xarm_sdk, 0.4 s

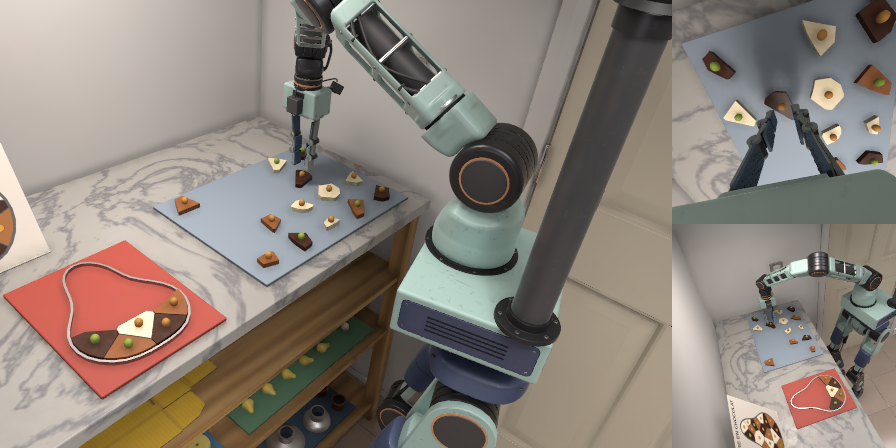R 491 -314 71, -1 1 -100, -97 26 1, 29. Base. Camera -31 780 719, 29 -77 -56, -90 -42 10
arm.set_servo_cartesian([491.2, -314.0, 71.5, 179.5, 0.5, -105.0])
arm.set_gripper_position(178)
base.move(0.0, 0.0, 0.0)

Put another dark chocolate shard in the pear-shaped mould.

arm.set_servo_cartesian([492.0, -318.6, 65.5, 180.0, 0.2, -105.0])
